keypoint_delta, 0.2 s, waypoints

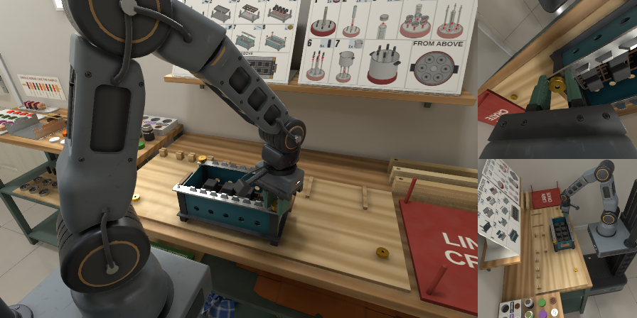R 79 412 471, 0 100 0, -71 0 70, 27. Base. Camera 560, -1 52 85, 100 3 0

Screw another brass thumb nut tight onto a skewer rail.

R500500500511500490489500510 B500500500
